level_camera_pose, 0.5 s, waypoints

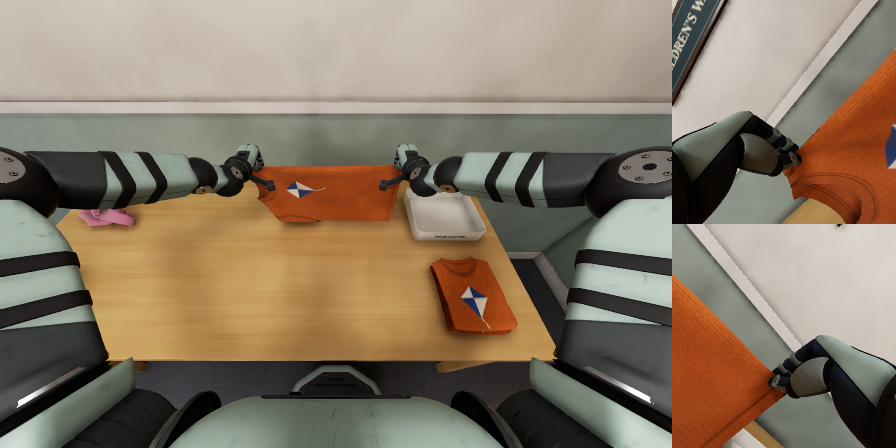R 185 424 559, -1 82 57, 0 -57 82, 0, tips 11 32 105, 14 44 105, 3 42 105, -10 38 102. L -230 424 556, -1 83 56, 0 56 -83, 0, tips 13 -29 105, 18 -41 105, 4 -42 106, -11 -39 103. Base. Head 0 52. Camera 734, 0 79 61, 100 0 0
R546606390499582557500443582000t500500500i500500500m500500500r500500500 L443606389499583556500556417000t500500500i500500500m500500500r500500500 B500500500 E500500

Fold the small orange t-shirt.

R546616379499582557498443582000t504523490i502487495m501494497 L443616378500582557501557418000t503475489i498513494m499506497r500499500
